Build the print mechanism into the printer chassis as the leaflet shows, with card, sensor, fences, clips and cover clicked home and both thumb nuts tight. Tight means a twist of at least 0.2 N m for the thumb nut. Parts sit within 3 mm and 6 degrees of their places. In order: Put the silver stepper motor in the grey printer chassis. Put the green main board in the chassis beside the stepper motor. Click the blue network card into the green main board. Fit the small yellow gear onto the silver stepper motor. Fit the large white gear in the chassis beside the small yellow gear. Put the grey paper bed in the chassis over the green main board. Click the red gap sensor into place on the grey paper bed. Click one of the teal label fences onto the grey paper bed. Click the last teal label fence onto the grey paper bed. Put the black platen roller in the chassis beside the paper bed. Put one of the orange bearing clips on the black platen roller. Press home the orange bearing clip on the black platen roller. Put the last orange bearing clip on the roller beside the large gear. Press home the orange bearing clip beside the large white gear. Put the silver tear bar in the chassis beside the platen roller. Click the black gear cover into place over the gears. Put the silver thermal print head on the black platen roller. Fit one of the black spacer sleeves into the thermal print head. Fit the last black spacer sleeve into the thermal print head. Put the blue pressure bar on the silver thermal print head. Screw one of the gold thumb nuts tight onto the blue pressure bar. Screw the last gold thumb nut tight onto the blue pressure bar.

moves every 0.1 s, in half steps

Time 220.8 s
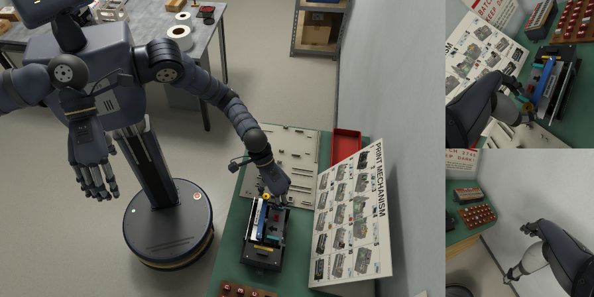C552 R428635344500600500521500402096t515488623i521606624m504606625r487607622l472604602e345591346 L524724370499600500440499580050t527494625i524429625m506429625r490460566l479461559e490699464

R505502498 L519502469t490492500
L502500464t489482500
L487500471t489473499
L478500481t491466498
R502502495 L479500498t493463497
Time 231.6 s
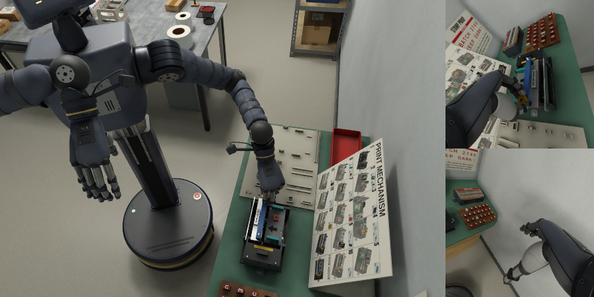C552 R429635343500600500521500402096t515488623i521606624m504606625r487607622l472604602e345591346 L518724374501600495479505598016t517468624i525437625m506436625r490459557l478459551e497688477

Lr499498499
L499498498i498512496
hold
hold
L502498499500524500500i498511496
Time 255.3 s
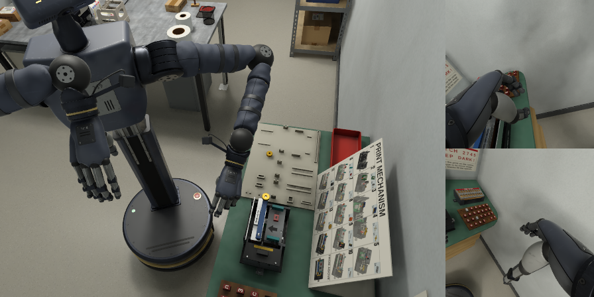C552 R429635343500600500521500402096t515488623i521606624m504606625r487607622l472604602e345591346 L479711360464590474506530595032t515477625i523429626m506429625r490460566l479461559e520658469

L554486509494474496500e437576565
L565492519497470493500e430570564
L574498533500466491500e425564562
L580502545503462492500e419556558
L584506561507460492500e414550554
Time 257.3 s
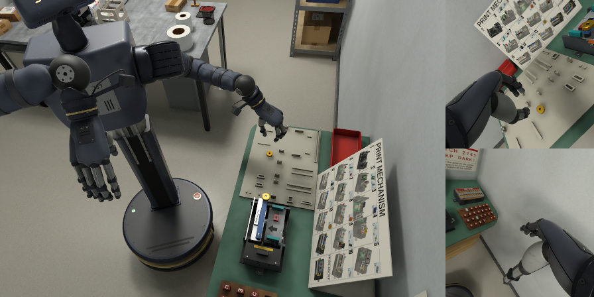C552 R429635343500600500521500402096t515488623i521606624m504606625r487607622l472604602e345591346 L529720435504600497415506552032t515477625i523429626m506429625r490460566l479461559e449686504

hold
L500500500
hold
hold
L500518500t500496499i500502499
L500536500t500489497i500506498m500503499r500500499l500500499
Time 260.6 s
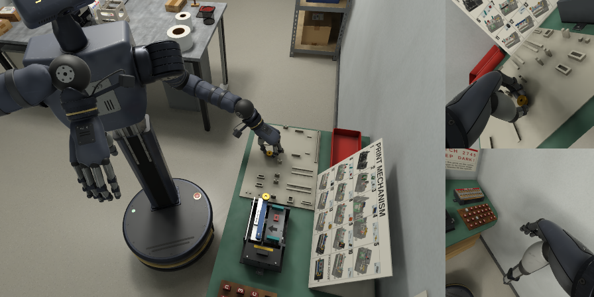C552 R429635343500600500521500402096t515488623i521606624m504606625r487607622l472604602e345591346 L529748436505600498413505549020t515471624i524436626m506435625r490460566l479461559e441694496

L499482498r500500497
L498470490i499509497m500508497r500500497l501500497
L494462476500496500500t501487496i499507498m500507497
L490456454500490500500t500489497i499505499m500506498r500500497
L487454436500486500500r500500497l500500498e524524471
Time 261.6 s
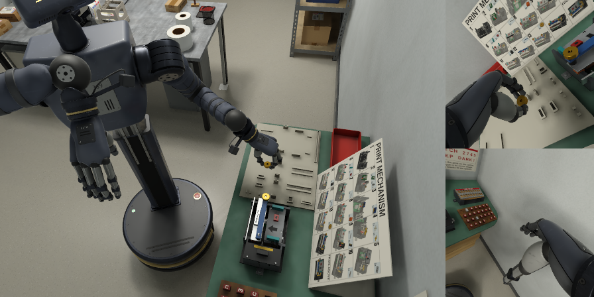C552 R429635344500600500521500402096t515488623i521606624m504606625r487607622l472604602e345591346 L523729409505600499405505530018t515470624i523437625m506436625r491459557l479460552e459704482

L479464400500478500500r499499499l500499499e530552371
L478466398500478500500t501484495e520544359
L478470398500478500500
L478472398499476503500m500508497r500498499l500499499
L478474398499476503500
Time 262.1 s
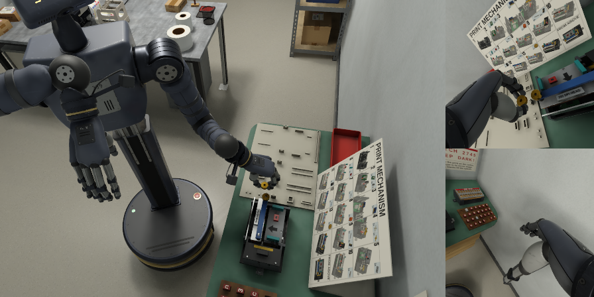C552 R429635343500600500521500402096t515488623i521606624m504606625r487607622l472604602e345591346 L517719378505600500400505506018t515469624i524437625m506436625r490458556l478459551e466713445

L478476396500478500500e519490380
L478482396500478500500e515482388
L480488402500478500500e500478393
L480496406500480500500e488476400
L481508419498484501500
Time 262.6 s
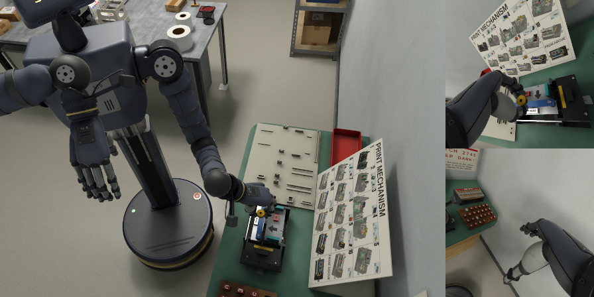C552 R429635343500600500521500402096t515488623i521606624m504606625r487607622l472604602e345591346 L512715351505600501401505485018t515469624i524437625m506436625r490457556l478458550e467709414

L486518439498486501500
L493526464
L497528484499496498500
L498518496t500487496i499506498m500507497
Lt499490497i499505499m500506498
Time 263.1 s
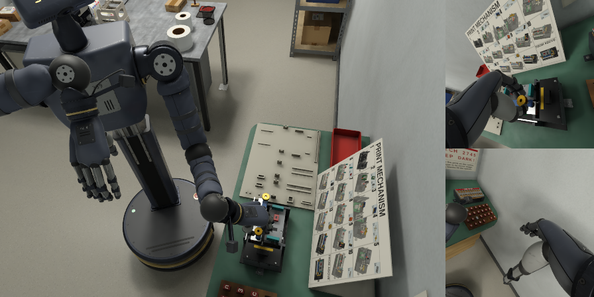C552 R429635343500600500521500402096t515488623i521606624m504606625r487607622l472604602e345591346 L510721341505600501403506478018t515470624i524437625m506436625r490457556l478458550e463707407

hold
Lt500489497
hold
L501502502499500503500
L503506501
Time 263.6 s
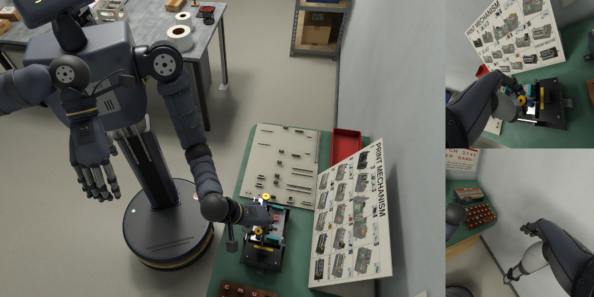C552 R429635343500600500521500402096t515488623i521606624m504606625r487607622l472604602e345591346 L510721342505600501403505478019t514470624i524437625m506435625r490457556l478458550e463707407

L502506499
L500504500
L498506501
L498510501
hold
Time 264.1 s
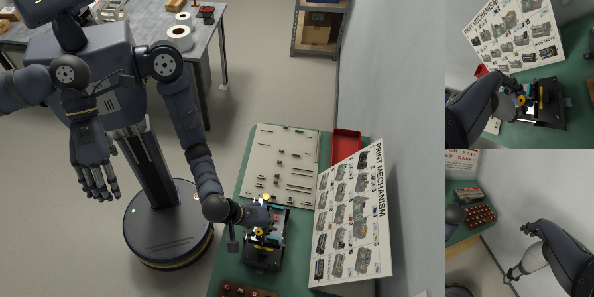C552 R429635343500600500521500402096t515488623i521606624m504606625r487607622l472604602e345591346 L510723342504600501403504478019t514470624i524437625m506435625r490457556l478458550e463707407

hold
Lt501488497
Lt501489497
hold
L500502500
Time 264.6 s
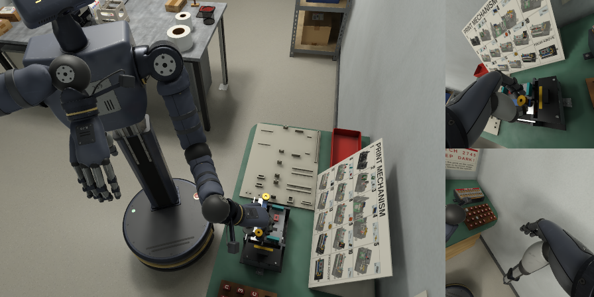C552 R429635343500600500521500402096t515488623i521606624m504606625r487607622l472604602e345591346 L510723342504600501403504478019t515470624i524437625m506435625r490457556l478458550e463707408

L500504500500506500500
L499504503500532500500
L499502503500562500500
L502502504500588500500t501487496i499506498e548516588
L502504504500606500500t501486496i499507498m500507497
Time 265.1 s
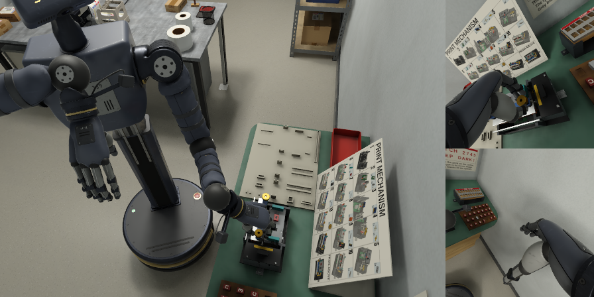C552 R428635343500600500521500402096t515488623i521606624m504606625r487607622l472604602e345591346 L510724342504600500401504510019t515470624i524437625m506436625r490457556l478458550e468710419

L502502504498616501500t500484495m500508497
L502502504498610501500e584478594
L501500502498568501500i499508498
L500500500498524501500
hold
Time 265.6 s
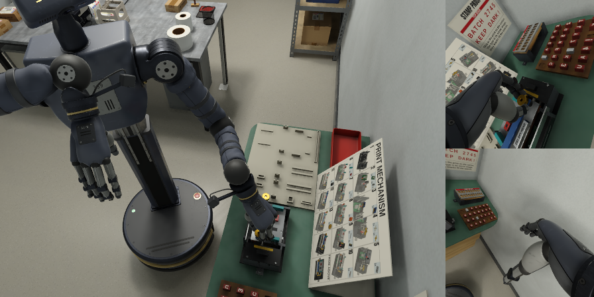C552 R429635344500600500521500402096t515488623i521606624m504606625r487607622l472604602e345591346 L510724342502600496440505580018t516470624i524437625m506437624r490457556l478458550e483707437

hold
L500502500t499488497i499506498m500505498
L502502499t500496499i500502499m500502499
L507502490505500502500t500501500i500499500m500499500
L515504480509500505500t500502500i500498500m500498500
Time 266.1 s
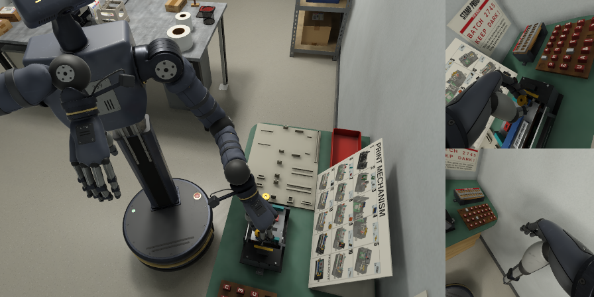C552 R429635344500600500521500402096t515488623i521606624m504606625r487607622l472604602e345591346 L510724342502600497440503580020t515472624i524437625m506437624r490457556l478458550e484707436

L528504483506500504500t500502499i500496500m500496500
L535502491t501499499i500495500m500495500
L535502486t500496499i500493500m500495500r500502504l500502504
L531500475t499492499m500496501l500501503
L510498465t501489499i499497500r500502507l501502506
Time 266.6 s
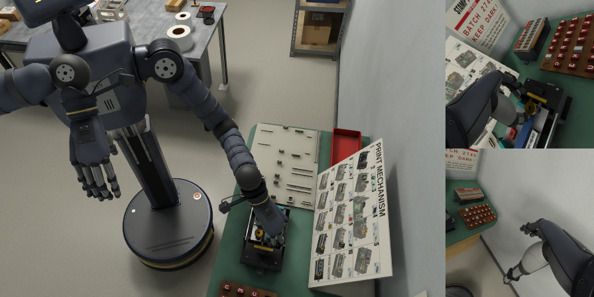C552 R429635344500600500521500402096t515488623i521606624m504606625r487607622l472604602e345591346 L517725338500600501440499580040t512485625i524429625m506430625r490459559l478460553e488704431

L490498463t504489499r500500504l501501502
L473498473t507491499r500500503l501502503
L461498487t509496500r500500502l501501503
L464500507t508502501r500500502
L476500524t504505501r500500502
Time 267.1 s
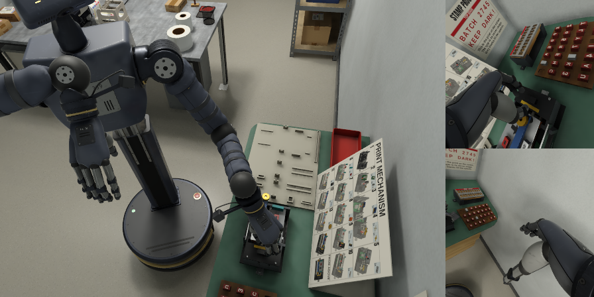C552 R428635343500600500521500402096t515488623i521606624m504606625r487607622l472604602e345591346 L512725333500600500440500580027t517471623i523428625m506429625r490459564l479462558e485705427

L495500533t501505501r500500502
L510500533t498506501l500499501
L525500522t495507501r500501501
L535500510t491506501
R503500501 L539500494t490500500
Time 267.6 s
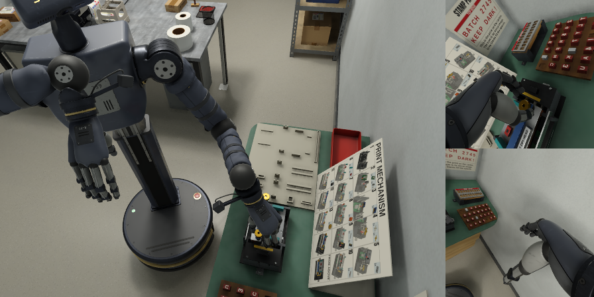C552 R428635343500600500521500402096t515488623i521606624m504606625r487607622l472604602e345591346 L513725340500600500440500580041t522485625i523428625m506429625r490460566l479461559e486705433

L534500478t490494499
L515500465t493488499
L494500461t499487499
L474498472t504488499
L461496487t508492500
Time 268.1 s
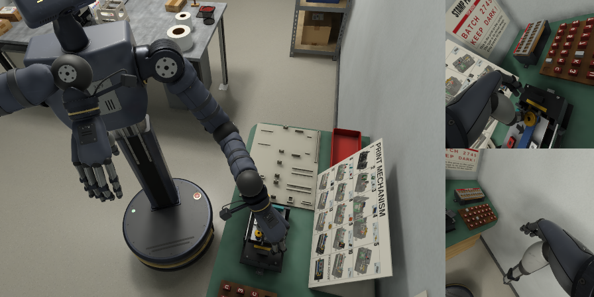C552 R429635343500600500521500402096t515488623i521606624m504606625r487607622l472604602e345591346 L516725334500600500440500580030t506474623i523428625m506429625r490460566l479461560e487704427

R494498501 L460498505t510498501
L470502522t509505502
R499500503 L491504535t506509502
L511502534t502512502
L527502525t498513502
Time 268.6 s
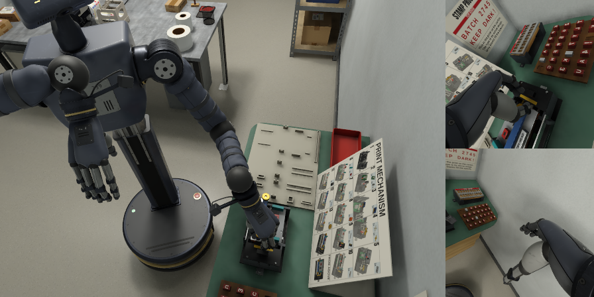C552 R428635343500600500521500402096t515488623i521606624m504606625r487607622l472604602e345591346 L511724338500600500440500580027t524471623i523428625m506429625r490460566l479461560e485706431

L536502512t493512502
R505500502 L540500497t492506501
L535500480t491498500
R504500498 L516500467t490490499
L496500462t493483499
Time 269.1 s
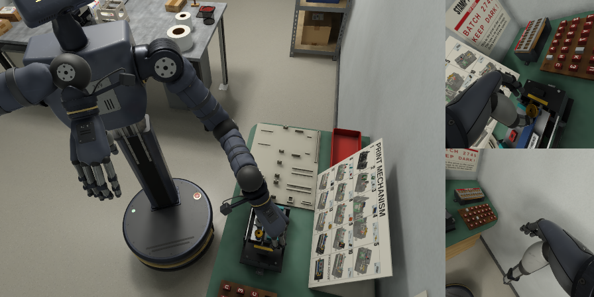C552 R429635344500600500521500402096t515488623i521606624m504606625r487607622l472604602e345591346 L517725337500600501440499580049t511493625i523428625m506429625r490460566l479461560e487704430

L477498469t500481499
R495500494 L463496481t508482499
R494500496 L461498500t512489500
L463496515t514496501
L480498529t513506503
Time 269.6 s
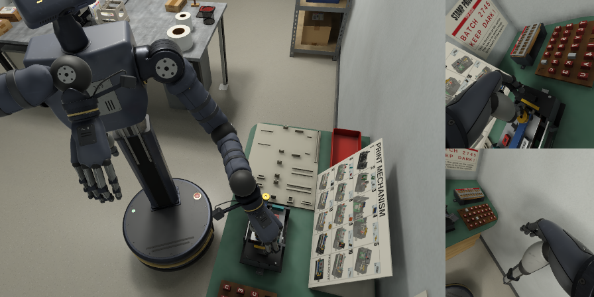C552 R429635343500600500521500402096t515488623i521606624m504606625r487607622l472604602e345591346 L511724334500600500440500580018t512462621i523428625m506429625r490460566l479461560e485705428

L503502536t509513503
L524502529t505519504
L536502517t497521504
R507500506 L538504503t491523505
L535504491t486523504
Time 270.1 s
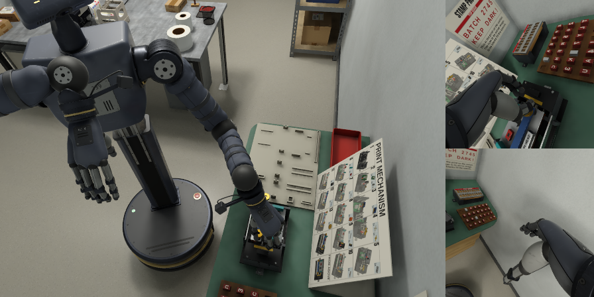C552 R428635343500600500521500402096t515488623i521606624m504606625r487607622l472604602e345591346 L514724338499600499440500580024t534468621i523428625m506429625r490460566l479461560e487705431

R506498504 L521506484t480520503
L504508480t476515502
L490508487t475510501
R503500503 L478508499t477506500
R501500502 L473506514t480504499
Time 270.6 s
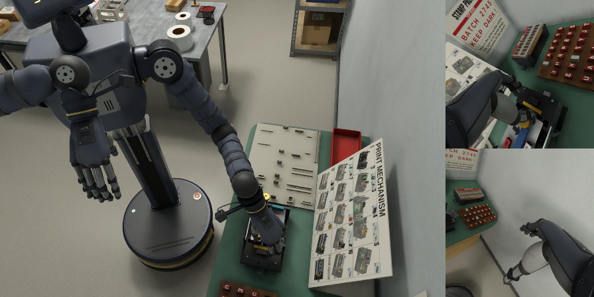C552 R429635343500600500521500402096t515488623i521606624m504606625r487607622l472604602e345591346 L513724332499600500439500579040t520484625i523428625m506429625r490460566l479461560e485705426

L480504529t482502498
R499498503 L497502537t485501498
L512500536499502498500t490497498
L506498528496502495500t498495499
L494496520493502494500t509493501
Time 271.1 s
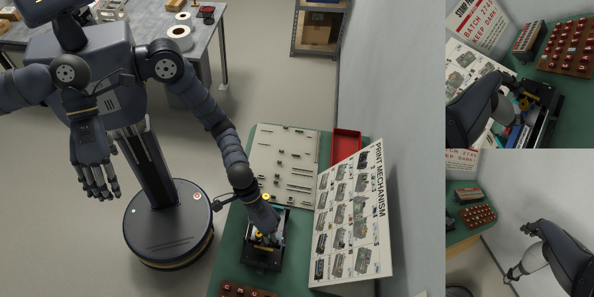C552 R429635344500600500521500402096t515488623i521606624m504606625r487607622l472604602e345591346 L512724341501600499440502580041t502485623i523428625m506429625r490460566l479461560e484706434

L490498511494500496500t512494501
R496500500 Lt510495501
hold
Lt502498500
R503500501 L503500501t501499500
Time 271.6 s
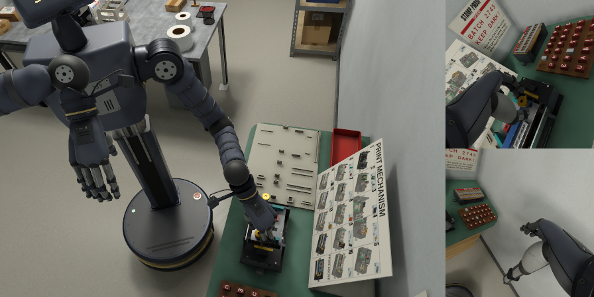C552 R428635343500600500521500402096t515488623i521606624m504606625r487607622l472604602e345591346 L510724342503600496440505580034t514478625i523428625m506429625r490460566l479461560e483707437

hold
L504500500
L519500494504500505500
L537500484508500507500
L538502477506500504500
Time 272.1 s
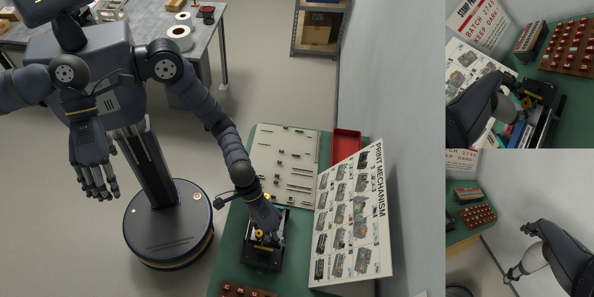C552 R428635344500600500521500402096t515488623i521606624m504606625r487607622l472604602e345591346 L514724340500600499440501580038t515482625i523428625m506429625r490460566l479461560e486706434

L529502472
L509500465t502492499
L488498464t504491499
L471498474t506492499
L462500489t508496500
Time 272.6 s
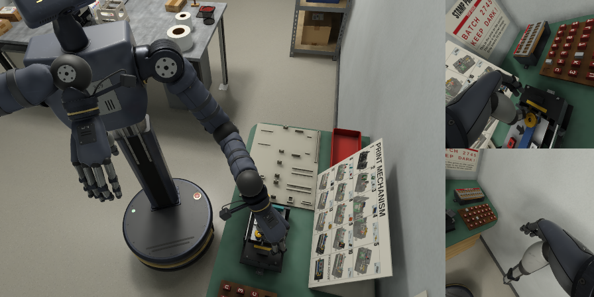C552 R429635344500600500521500402096t515488623i521606624m504606625r487607622l472604602e345591346 L517724334500600500440500580031t511475623i523428625m506429625r490460566l479461560e487704427

L465500509t506501501
L474500525t503503501
L493500534t500505501
L510502533t498506501
L526502523t495507501
